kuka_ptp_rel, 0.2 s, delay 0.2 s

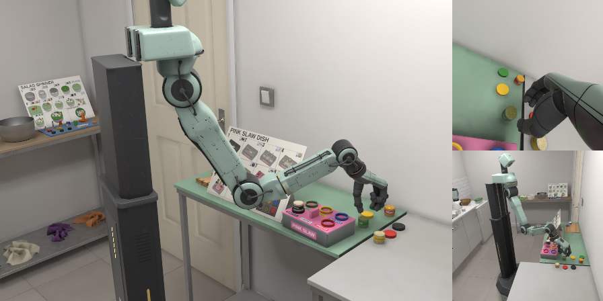R joints 20 22 93 10 -80 -16, 684 -168 88, 0 0 -100, 100 -6 0, 40, tips 20 27 148, 31 87 150, 8 86 150, -13 49 79. Torso joints 701. Base. Camera -447 -1449 891, 39 86 -33, 90 -43 -4

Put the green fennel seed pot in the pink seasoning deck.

PTP_REL {A1 -0.56, A2 -0.91, A3 -1.55, A4 -0.20, A5 2.66, A6 0.12}
GRIP(42.5)
